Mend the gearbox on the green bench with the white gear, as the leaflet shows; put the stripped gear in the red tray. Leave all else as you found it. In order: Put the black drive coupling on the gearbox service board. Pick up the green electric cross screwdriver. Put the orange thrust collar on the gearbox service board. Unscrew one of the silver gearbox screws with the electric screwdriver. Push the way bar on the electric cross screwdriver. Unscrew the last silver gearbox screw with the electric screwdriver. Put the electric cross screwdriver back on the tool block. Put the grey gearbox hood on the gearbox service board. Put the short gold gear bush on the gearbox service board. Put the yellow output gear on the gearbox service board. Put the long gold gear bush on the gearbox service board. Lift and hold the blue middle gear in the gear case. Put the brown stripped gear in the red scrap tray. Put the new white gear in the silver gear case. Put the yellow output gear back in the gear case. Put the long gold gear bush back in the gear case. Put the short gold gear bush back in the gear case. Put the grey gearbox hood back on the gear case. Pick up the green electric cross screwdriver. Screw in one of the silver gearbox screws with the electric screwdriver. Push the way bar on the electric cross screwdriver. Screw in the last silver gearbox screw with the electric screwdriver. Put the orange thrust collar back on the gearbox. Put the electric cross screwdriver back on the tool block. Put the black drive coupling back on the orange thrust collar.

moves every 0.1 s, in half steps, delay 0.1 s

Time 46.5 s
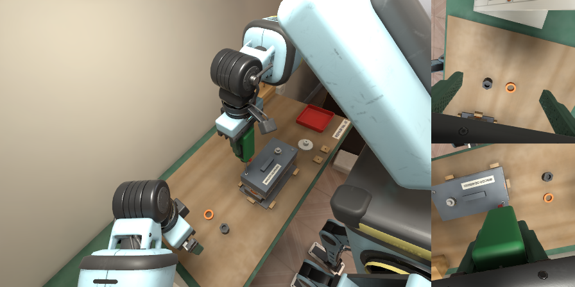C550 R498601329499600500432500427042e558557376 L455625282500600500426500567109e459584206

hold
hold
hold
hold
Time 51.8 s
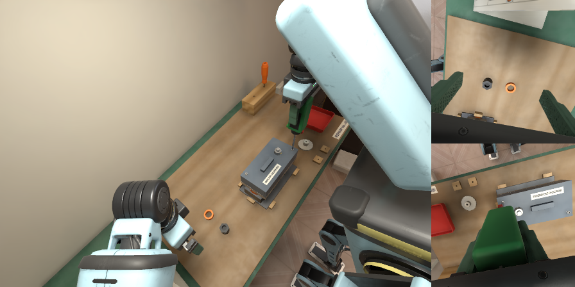C550 R538602349501600498432500427042e591560403 L455625282500600500426500567109e459583205

hold
hold
hold
R500514500
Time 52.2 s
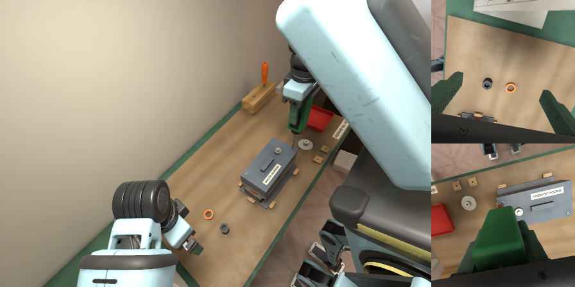C550 R538602349501600498432500427042e591560403 L455625282500600500426500567109e459583205

hold
hold
hold
hold
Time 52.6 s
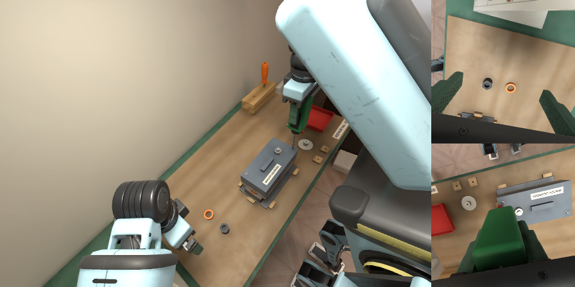C550 R538601349501600498432500427042e591560403 L455625282500600500426500567109e459583205

hold
R499514501
hold
hold
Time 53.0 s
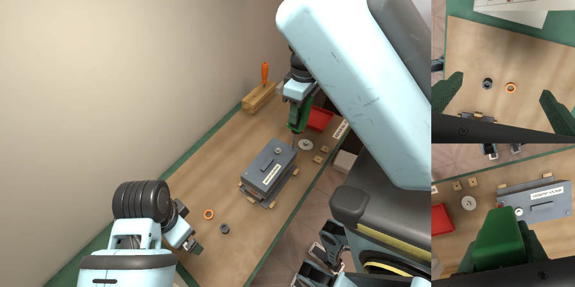C550 R538601349501600498432500427042e591560403 L455625282500600500426500567109e459583205

hold
hold
hold
hold
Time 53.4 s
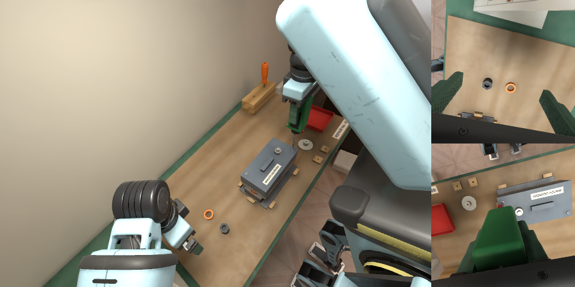C550 R538601349502600498432500427042e591560403 L455625282500600500426500567109e459583205

hold
R500516500
hold
R500514500
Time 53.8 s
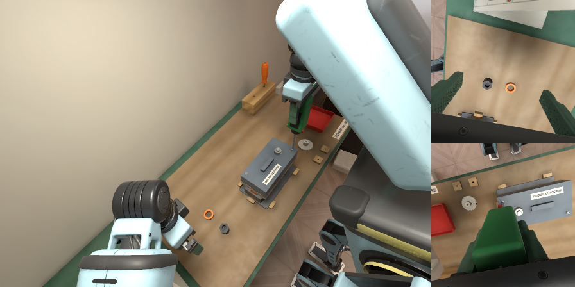C550 R538601349502600498432500427042e591560403 L455625282500600500426500567109e459583205

hold
hold
hold
hold
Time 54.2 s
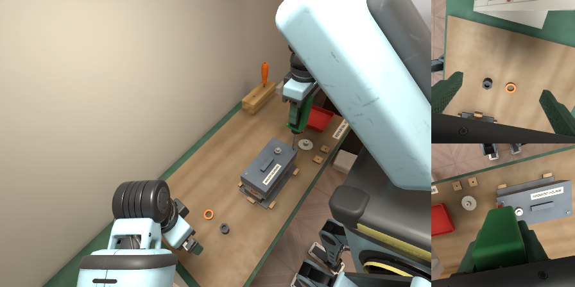C550 R538601349501600498432499427042e591560403 L455625282500600500426500567109e459583205

hold
hold
hold
hold
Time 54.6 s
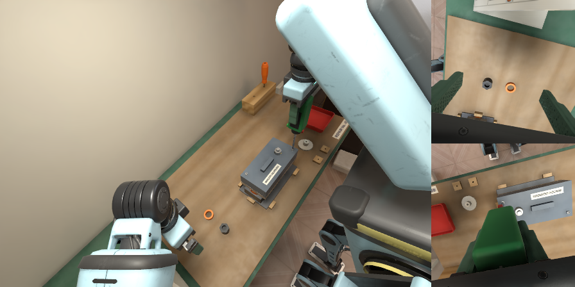C550 R538601349501600498432500427042e591560403 L455625282500600500426500567109e459583205

hold
hold
hold
hold
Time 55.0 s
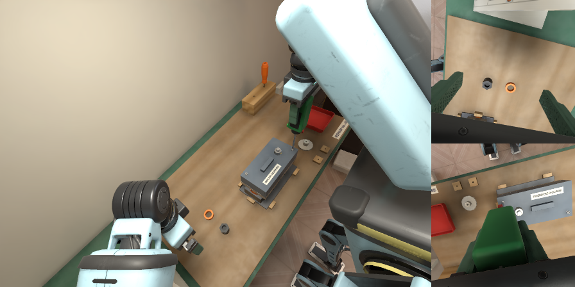C550 R538601349502600498432500427042e591560403 L455625282500600500426500567109e459583205

hold
hold
hold
hold
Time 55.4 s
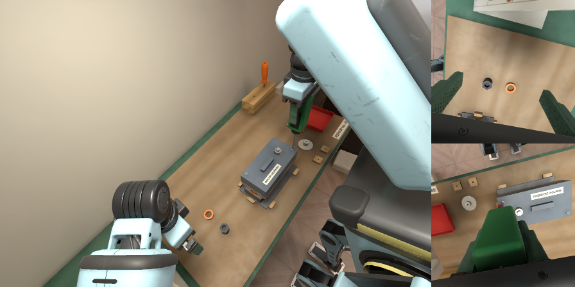C550 R538601349502600498432500427042e591560403 L455625282500600500426500567109e459583205

hold
hold
hold
L500500503
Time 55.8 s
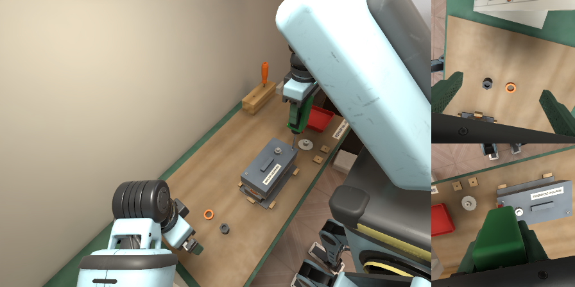C550 R538601349501600498432500427042e591560403 L455625282500600500426500567109e459583205

R500506500 L511500512
R500494500 L526500523
R499482501 L547502541
R500470503 L567500556
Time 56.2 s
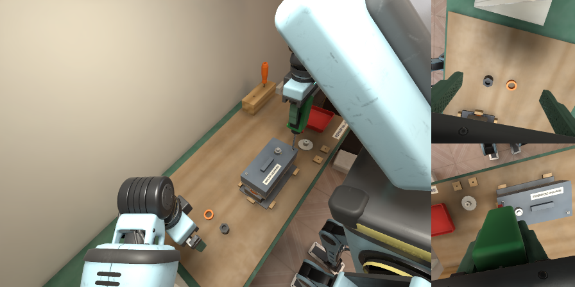C550 R538601349502600498432500427042e591560403 L458625284501600500426500567109e459583208

R498470513 L579500566
R494476529 L583502571e483484588
R486490556 L584502572e488478594
R480502580501500501500 L584500572
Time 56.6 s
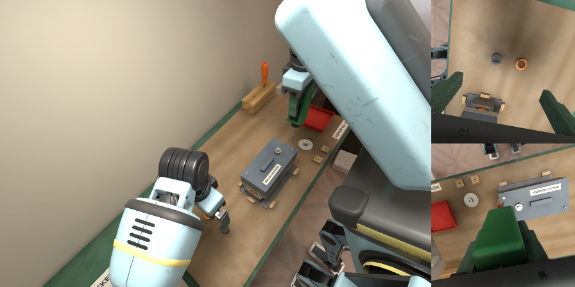C550 R537595352501600498432499427042e592559403 L474625298500600500426500567109e454581223

R480512594 L583500571500500500500
R481516598e532512514 L583502571
R478516598e528496507 L583500571
R477514599e519504507 L584500569
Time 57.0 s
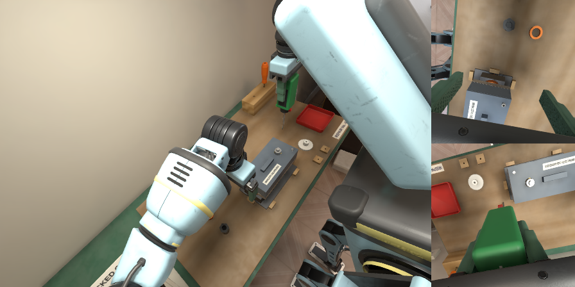C550 R533598372501600498432499427042e598563407 L492625313500600499426500567109e454577246

R477514599e512514508 L580502568
R476516599503500500500 L573502563
R476514599 L556498547
R477516599 L535500527
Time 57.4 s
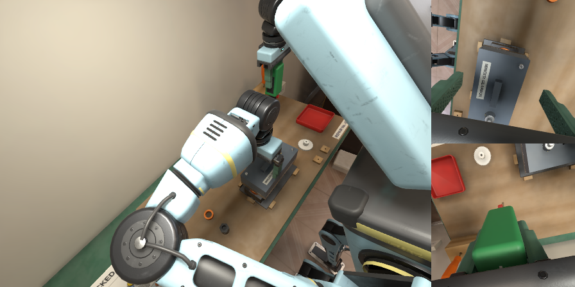C550 R528601393501600498432500427042e601565408 L509625328500600499426500567109e460575268

R477516599501498501500 L516500512
R475514598
R477516599501500501500
R475514598
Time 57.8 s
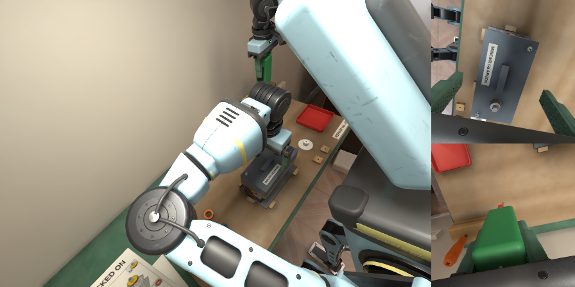C550 R524605415501600499433500426042e597569408 L515625332500600500426500567109e463575274

R475514595
R479512584504500502500
R484510560
R488504538
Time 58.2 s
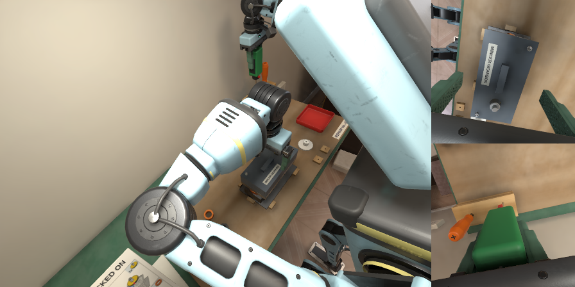C550 R519608436501600499432500427042e587571405 L514625332500600500426500567109e463575274

R493498517
R498498504
hold
hold
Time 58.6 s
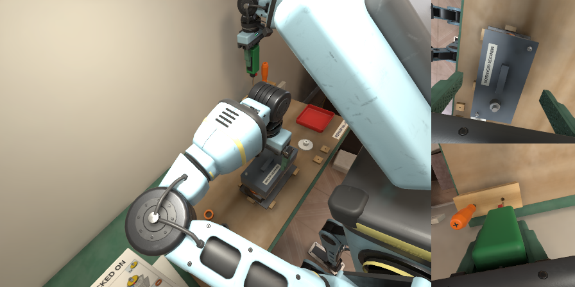C550 R518609441500600500432500426042e583571403 L514625332500600500426500567109e463575274

R502508496 L504512504
R503520494 L509526510
R503526497 L519546521e510520526
R503524500 L525564528e514526533
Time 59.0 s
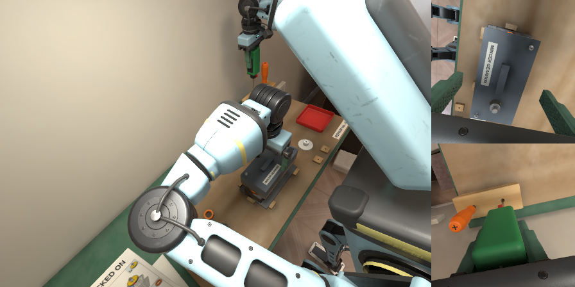C550 R518611440500600500432500426042e584572404 L515627333500600500426500567109e463576275

R500522500 L521568524
R499522499 L512562516
R500532497 L505556506
R501542499 L500552500
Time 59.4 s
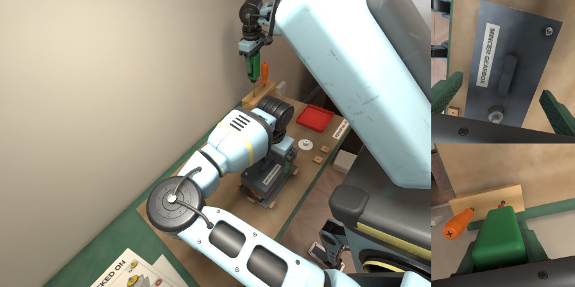C550 R518617440500600500432500426042e586575405 L520641338500600500426501567109e466583282

R501546501 L500540500
R500544500 L500528500
R499534499 L501516499
R501522499
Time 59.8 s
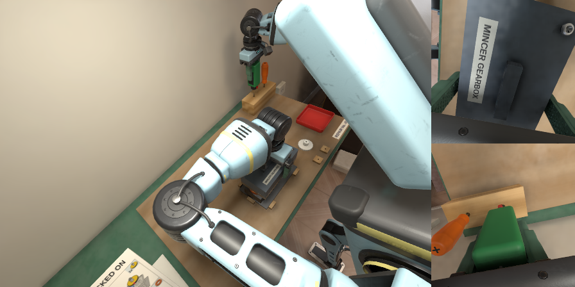C550 R518627440500600500432500426042e587580407 L520650338500600500426500567109e466588282

hold
R500500500
hold
hold
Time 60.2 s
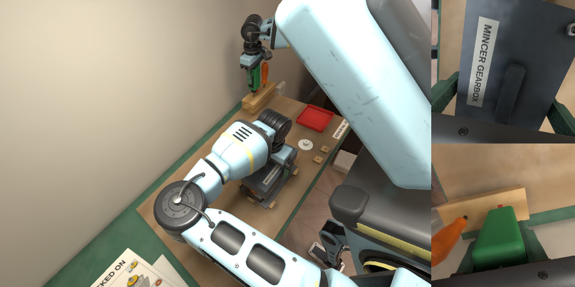C550 R518630440500600500432500426042e588581407 L520651338500600500426500567109e466589282

L500500500500502500492
hold
hold
hold
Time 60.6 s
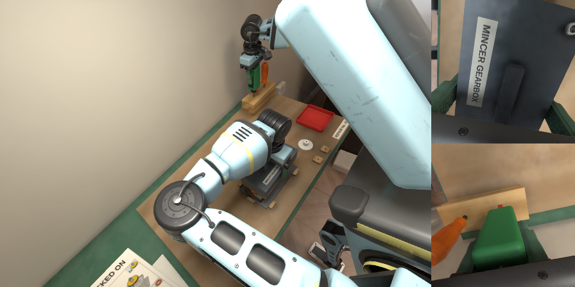C550 R518630440500600500432500426042e588582407 L520651338500600500427500568101e466589282

L500498500500500500495
hold
L500500500500500500490
L500500500500500500490
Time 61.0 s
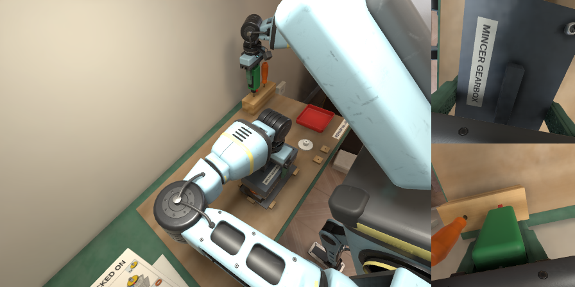C550 R518630440500600500432500426042e587582407 L520651338500600500427500568097e466589282

L500498500500500500490
L500494500
L500492500
L500490500
L500488497
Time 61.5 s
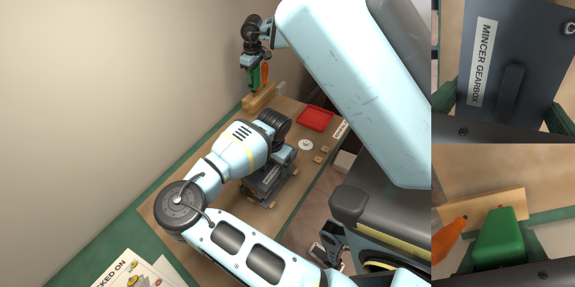C550 R518630440500600500432500426042e587581407 L520650338500600500427500568097e466588282

L500488497
L500488500
L500488500
L500490500
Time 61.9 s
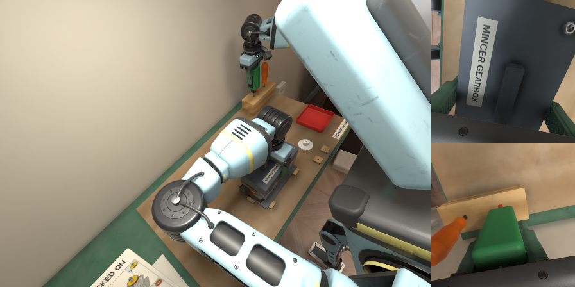C550 R518630440500600500432500426042e588581407 L520648338500600500427500568097e466587282

L500494500
hold
L501498499
hold
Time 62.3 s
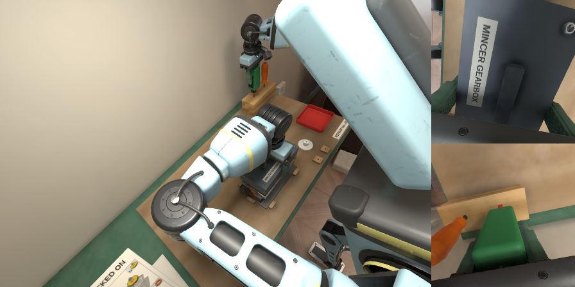C550 R518630440500600500432500426042e588581407 L520647338500600500427500568097e466586282

R500500500499500501522
hold
hold
hold
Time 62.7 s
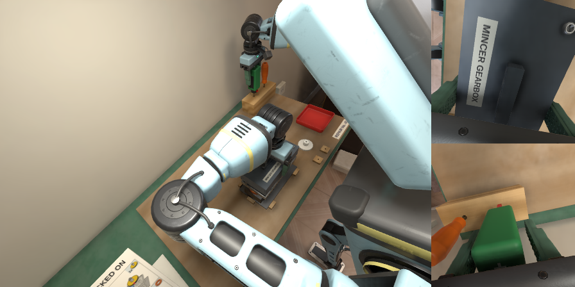C550 R518630440499600500432499426064e588582407 L520646338500600500427500568097e466586282

R501498499 L500498500
R501484499 L500486500
R500468500 L500474500e499482499
R499450501e490468492 L500464500e500474497
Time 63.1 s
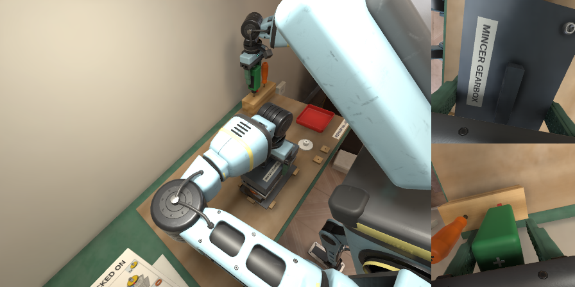C550 R518627440499600500432499426064e588581407 L520645338500600500427500568097e466586282

R500438500 L500458500e501476499
R497426500 L500454500e502470496
R500438497500500497480 L501458499
R505442490501506499500 L500454500
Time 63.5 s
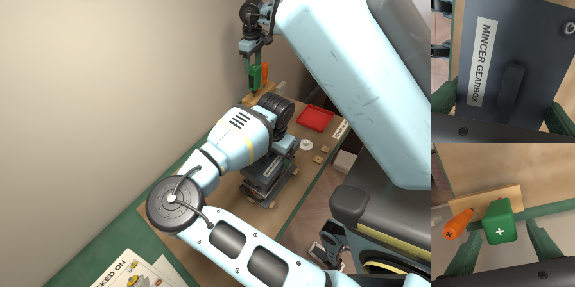C550 R518616440500600499432499426064e586574405 L520637338500600500427501568097e466580281

R511458479500514500500 L499458501
R523476463500520500500 L493460507
R531496445500524500500 L485464511
R539516430500528500500 L474480516
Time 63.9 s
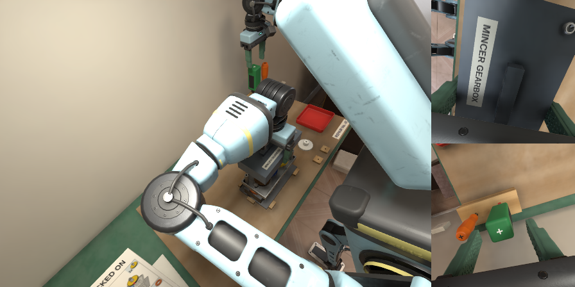C550 R522606434500600501424500435057e589569406 L519627339500600500427500568097e467576281

R547528417497532500500 L465496521
R548538413497530500500 L461508522
R547542415497528500500 L461512522
R546544413497526500500 L462516524
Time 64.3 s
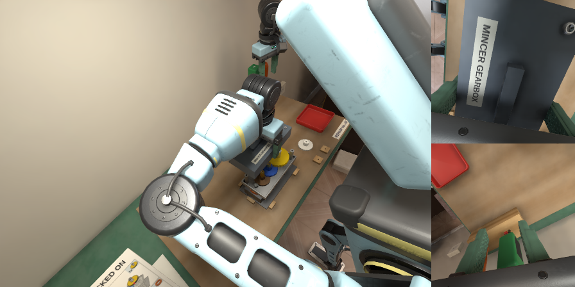C550 R531613417500600501412500453044e605572411 L511627343501600500427501568097e466576280

R547542412499526499500 L462516524
R548542413499526499500e541506506 L463518522
R547542415497526500500 L465520521e499510501
R545540419497526500500 L468522521e499506499
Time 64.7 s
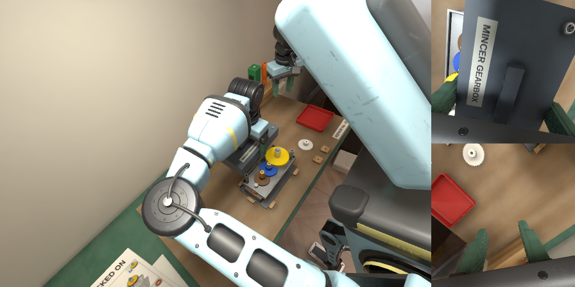C550 R541622398500600501404500471044e615575413 L503631348501600500427501568097e465579280

R539536427499522499500 L468520521
R528528445499516499500 L468524521
R519518467497510500500 L468530518
R509508483 L471530518
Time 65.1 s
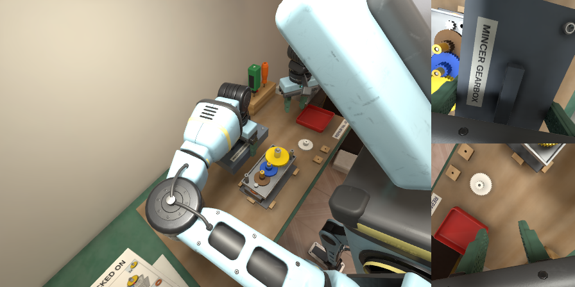C550 R548629384500600500401500485044e619576413 L496636353500600500427501568097e466581281

R503502494500502500500 L474530516
L477534516
L478538514501500499500
L480538513
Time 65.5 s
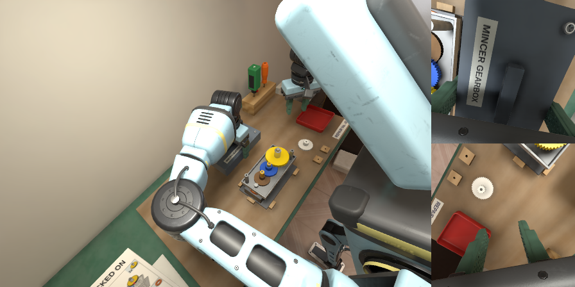C550 R549629383500600500401500487044e620577413 L490644356501600500427501568097e466586282

L482540510
L485540508e503516506
L487544506e503516506
L490542507
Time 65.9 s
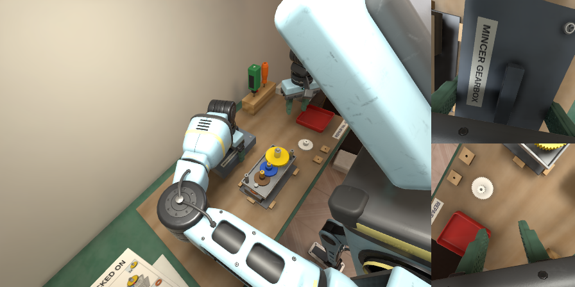C550 R549629383500600500401500487044e620577413 L486653358501600500427501568097e467591283

L494542505
L496542501
L499540501
L499530501
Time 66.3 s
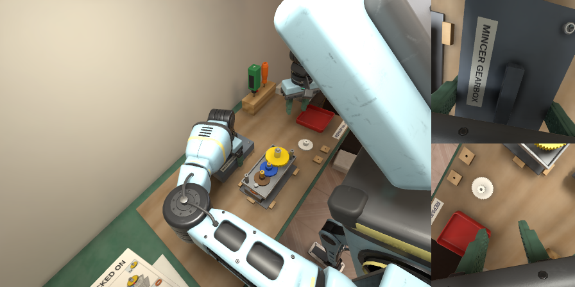C550 R549629383500600500401500487044e620577413 L485663359501600500427501568097e467596284

L500522500
L500518500
L500516500
L500508500
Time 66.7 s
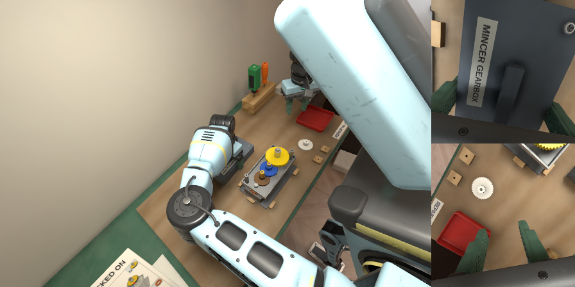C550 R549629383500600500401500487044e620577413 L485668359501600500427500568097e468599284

hold
hold
L500502500
L500504500500498500512
hold
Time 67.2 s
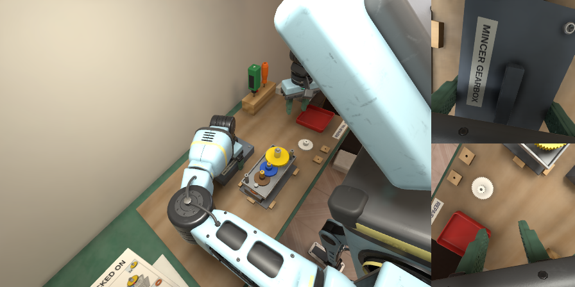C550 R549629383500600500401500487044e620577413 L485668359501600500427500568097e468600285

L500504500
hold
L500498500
L500488500
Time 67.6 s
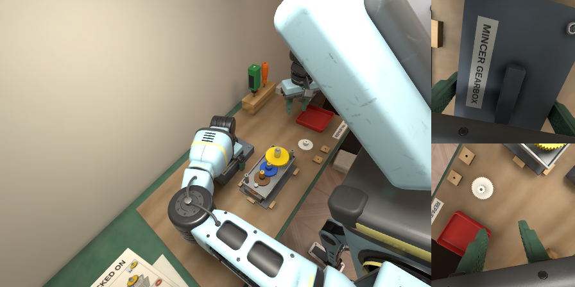C550 R549629383500600500401500487044e620577413 L485669359501600500426501568109e468600285

L500478500
L500462500
L500450500e496468498
L500444500e497464500
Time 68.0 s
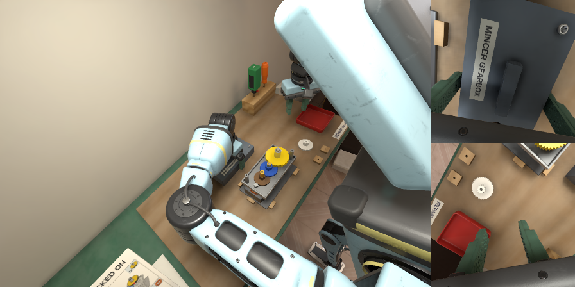C550 R549629383500600500401500487044e620577413 L485664359501600500426500568109e468598284

L501442499500500500460e497466497
L506432497500500500460
L512422492500500500460
L526424482500500500460
